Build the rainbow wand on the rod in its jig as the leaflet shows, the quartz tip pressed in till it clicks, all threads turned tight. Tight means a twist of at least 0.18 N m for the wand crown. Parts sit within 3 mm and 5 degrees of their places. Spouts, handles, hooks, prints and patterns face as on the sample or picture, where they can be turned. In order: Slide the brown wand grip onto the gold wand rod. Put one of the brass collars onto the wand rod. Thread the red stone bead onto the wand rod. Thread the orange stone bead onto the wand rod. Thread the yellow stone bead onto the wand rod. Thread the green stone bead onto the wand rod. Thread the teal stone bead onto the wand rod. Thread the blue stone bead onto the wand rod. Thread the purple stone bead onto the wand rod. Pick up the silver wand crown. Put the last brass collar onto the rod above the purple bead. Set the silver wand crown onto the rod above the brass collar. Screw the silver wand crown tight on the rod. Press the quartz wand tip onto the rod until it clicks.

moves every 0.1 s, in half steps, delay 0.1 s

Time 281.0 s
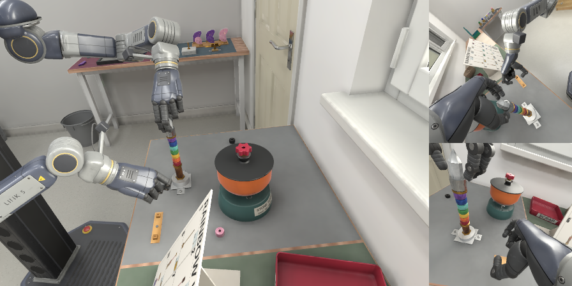C535 R450621377506593537599499486029t516517607i516578608m506544574r490540566l478539560e359602321 L463587405503600500503500600036t515478624i523428625m507427626r490459565l479461558e421557491

Lr500500502l500500502
L498498501r500501501
L496482502
L496462502
L495444503
L491436509
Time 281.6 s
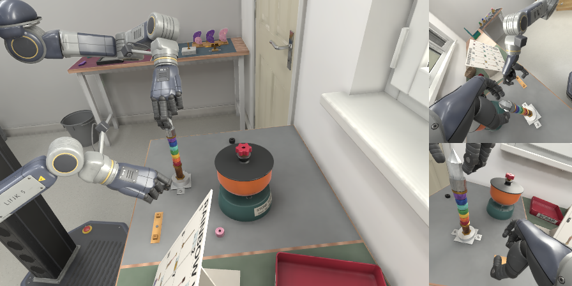C535 R450621377506593537599499486029t516517607i516578608m506544574r490540566l478539560e359602321 L463581406503600500503500600036t515478624i523428625m507427626r490460566l478461560e422554490

L476438528e496468522
L459444551
L448452565
L447458568
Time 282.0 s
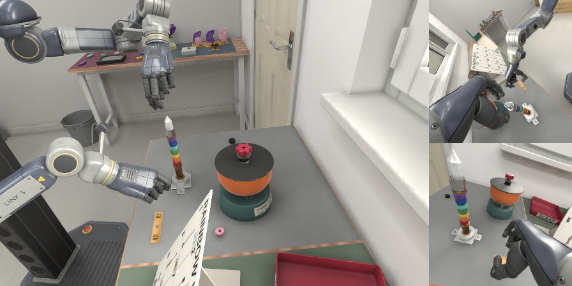C535 R450621376506593537599499486029t516517607i516578608m506544574r490540566l478539560e359602321 L457568413503600500503500600036t515478624i523428625m507427626r490460566l478461560e419549499

L454476558
L464496544
L478504523
hold
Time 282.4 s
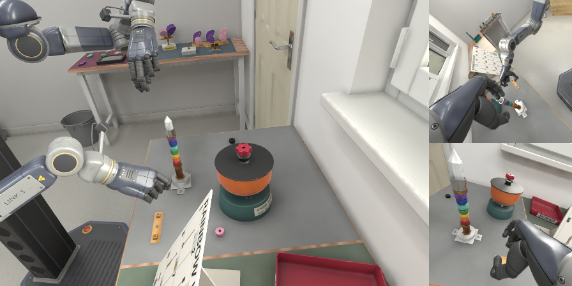C535 R450621377506593537599499486029t516517607i516578608m506544574r490540566l478539560e359602321 L448565425503600499503500600036t515478624i523428625m507427626r490460566l478461560e413551507

L498500501
hold
hold
L497500499
